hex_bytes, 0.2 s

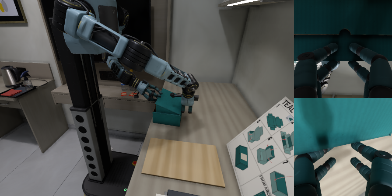R 217 479 786, 12 88 45, 22 -47 85, 30, tips 19 -24 131, 19 23 131, -19 23 131, -19 -23 131. L 55 427 838, 85 47 -23, 26 0 97, 20, tips 19 19 131, 19 -17 131, -19 -19 131, -19 19 131. Base. Camera 1389, -1 46 89, 100 2 0

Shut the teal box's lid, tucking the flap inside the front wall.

800800800800800800BBE7FB80E80E800800800800800800800800800800800800800800800C538008008008007F180380080580D800800800800800800
